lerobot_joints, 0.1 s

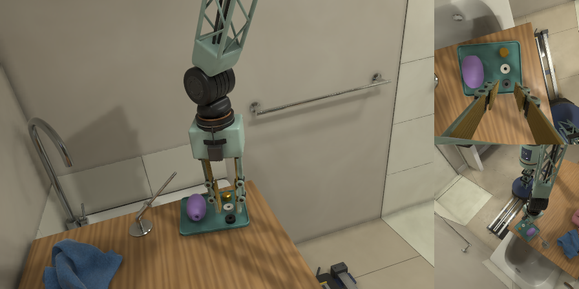R joints -31 58 94 0 28 54, 748 426 65, 0 0 -100, -40 -92 0, 43. Torso joints 239. Base. Camera 46 563 638, 86 -16 -48, -26 -96 -14
{"j1.pos": -30.6, "j2.pos": 57.7, "j3.pos": 94.2, "j4.pos": 0.2, "j5.pos": 28.0, "j6.pos": 53.8, "grip.pos": 24, "t1.pos": 239.4, "forward.pos": 0.0, "left.pos": 0.0, "turn_left.pos": 0.0}

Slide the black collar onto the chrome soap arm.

{"j1.pos": -30.7, "j2.pos": 58.4, "j3.pos": 94.1, "j4.pos": 0.2, "j5.pos": 27.4, "j6.pos": 53.9, "grip.pos": 24, "t1.pos": 239.4, "forward.pos": 0.1, "left.pos": 0.0, "turn_left.pos": 0.0}
